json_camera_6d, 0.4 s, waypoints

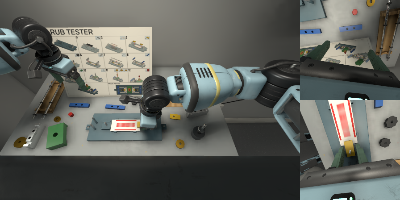R -28 93 507, -21 54 81, -1 -83 55, 33. L -328 -69 523, 0 56 83, -93 -30 20, 110. Base. Head 0 56. Camera 515, 0 -56 -83
{"right": {"position": [-0.028, 0.093, 0.507], "rotation": [-0.977, -0.105, -0.184, -0.015, -0.833, 0.554], "gripper": 0.033}, "left": {"position": [-0.328, -0.069, 0.523], "rotation": [-0.360, 0.773, -0.522, -0.933, -0.299, 0.200], "gripper": 0.110}, "base": [0.000, 0.000, 0.000], "head": [0.001, 0.976]}

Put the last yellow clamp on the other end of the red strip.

{"right": {"position": [-0.017, 0.069, 0.476], "rotation": [-0.955, 0.105, -0.279, -0.239, -0.828, 0.507], "gripper": 0.033}, "left": {"position": [-0.327, -0.069, 0.523], "rotation": [-0.360, 0.773, -0.522, -0.933, -0.299, 0.200], "gripper": 0.110}, "base": [0.000, 0.000, 0.000], "head": [0.000, 0.975]}
